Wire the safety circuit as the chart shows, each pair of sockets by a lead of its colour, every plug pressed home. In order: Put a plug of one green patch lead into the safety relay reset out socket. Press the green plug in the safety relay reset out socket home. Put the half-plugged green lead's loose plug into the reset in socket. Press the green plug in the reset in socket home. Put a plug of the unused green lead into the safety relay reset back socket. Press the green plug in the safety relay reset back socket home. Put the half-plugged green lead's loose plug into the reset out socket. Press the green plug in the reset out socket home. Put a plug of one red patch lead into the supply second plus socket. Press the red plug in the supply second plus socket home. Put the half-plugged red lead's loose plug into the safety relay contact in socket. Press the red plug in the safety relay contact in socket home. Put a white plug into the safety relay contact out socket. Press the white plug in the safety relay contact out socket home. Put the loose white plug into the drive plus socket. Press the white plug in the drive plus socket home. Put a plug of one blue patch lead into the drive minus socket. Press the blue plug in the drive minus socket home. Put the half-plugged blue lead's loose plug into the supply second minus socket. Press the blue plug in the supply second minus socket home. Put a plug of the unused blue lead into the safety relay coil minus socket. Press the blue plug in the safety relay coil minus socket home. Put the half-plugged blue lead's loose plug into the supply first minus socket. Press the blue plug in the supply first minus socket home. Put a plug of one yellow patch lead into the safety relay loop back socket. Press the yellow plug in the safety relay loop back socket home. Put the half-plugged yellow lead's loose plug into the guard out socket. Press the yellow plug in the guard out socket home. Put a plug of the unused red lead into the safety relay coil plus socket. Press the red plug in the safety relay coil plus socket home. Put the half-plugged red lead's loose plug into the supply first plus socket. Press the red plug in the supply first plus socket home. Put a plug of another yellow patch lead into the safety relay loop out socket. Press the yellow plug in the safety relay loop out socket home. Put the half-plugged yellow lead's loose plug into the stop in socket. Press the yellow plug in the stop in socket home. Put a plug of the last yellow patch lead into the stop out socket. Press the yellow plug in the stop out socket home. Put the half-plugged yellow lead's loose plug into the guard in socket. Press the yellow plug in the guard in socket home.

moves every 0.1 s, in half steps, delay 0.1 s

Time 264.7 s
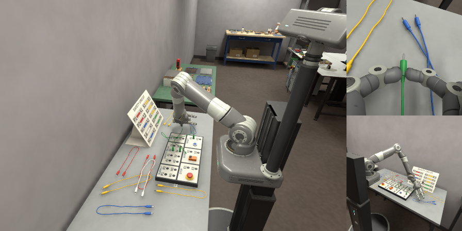C530 R526730616514569571599486494004t500484658i530614666m500511661r470611668e515602509

Rr500513490
hold
hold
hold
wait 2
R511488497494506500500
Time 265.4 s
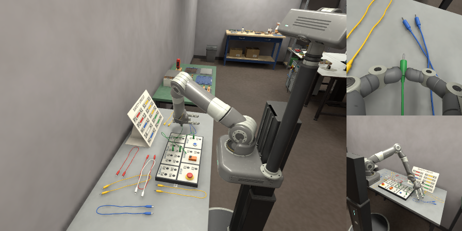C530 R526730616514569571599486494004t500484658i530626656m500511661r470626655e515602509

R523478495485510501500e463516452
R521470494482510502500e445540431
R521458494481512506500e448544434
R530452491479516506500e468528456
R539450486475518506500
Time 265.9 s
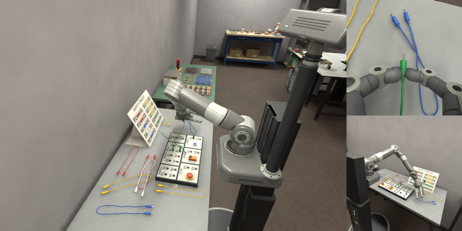C530 R532722614518579559598488487004t500484658i530626656m500511661r470626655e506608497

R549450481470520507500
R552448477470520509500
R551450475470520509500e540450532
R552454471469522511500e547448537
R551458467468520513500
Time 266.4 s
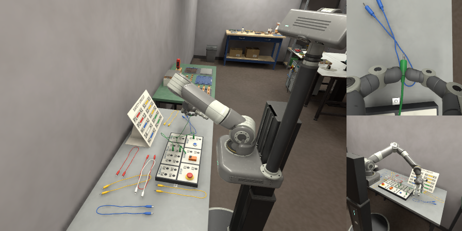C530 R544709607519593532595490471004t500484658i530626656m500511661r470626655e511600499

R551460462468520514500
R552464458470520515500
R551470454470520515500
R548474451471520518500
R548478446471520518500
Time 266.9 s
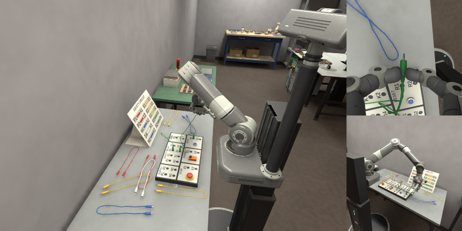C530 R558699595509600502589493455004t500484658i530626656m500511661r470626655e524588508

R547484442471518518500
R541492440472518520500
R536500436473518523500
R531512434473520523500
R522524434475520523500
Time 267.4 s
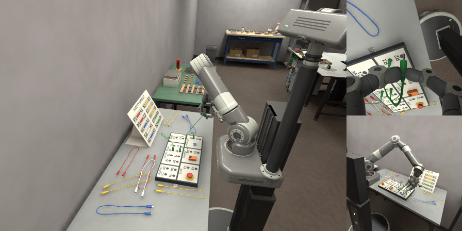C530 R569696578489597477581496441004t500484658i530626656m500511661r470626655e539580515

R506538439475518523500
R490550448475518525500
R477558463477518526500
R465562480478518527500
R459560490481518525500
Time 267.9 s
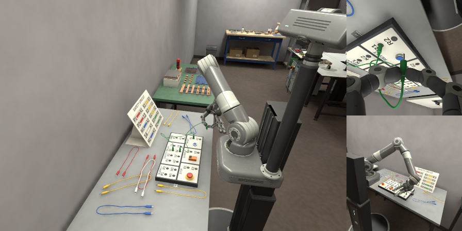C530 R567709563462584461570498428004t500484658i530626656m500511661r470626655e550584528

R458554501484516524500
R467550504487512519500
R485550501494506511500
R496538501
hold
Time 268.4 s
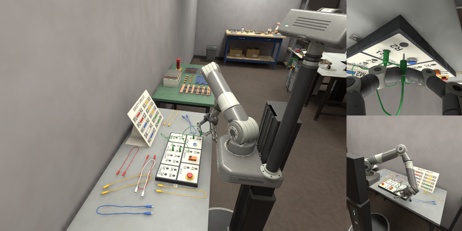C530 R558723563445571456562499422004t500484658i530626656m500511661r470626655e558598541

hold
hold
hold
R502504501
R502510501
R502512501
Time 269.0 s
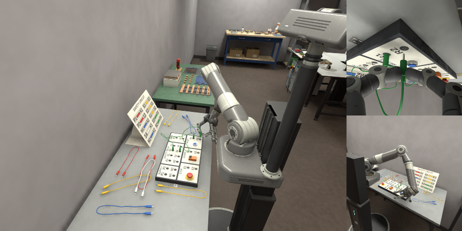C530 R558724563445571456562500422004t500484658i530626656m500511661r470626655e558599542

R500510500
R500510500
R500510500
R500510500
R500510500
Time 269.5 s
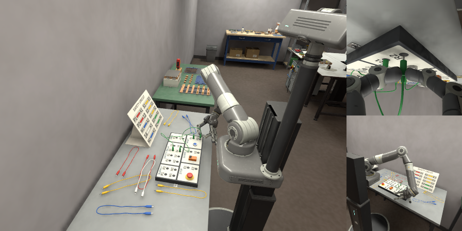C530 R558727563445571456562500422004t500484658i530626656m500511661r470626655e558602544

hold
hold
hold
Rt500506497m500490495
Rt500501500m500499500
Rt500498500m500501500
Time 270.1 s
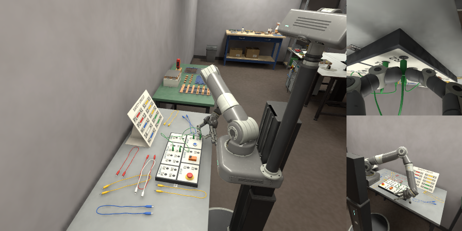C530 R558728563445571456562500422004t500484658i530626656m500511661r470626655e558603544

Rt500497500m500503500
Rt500495500m500505500
Rt500494500m500508500
Rt500497499i500499501m500506499r500499501
Rm500503499
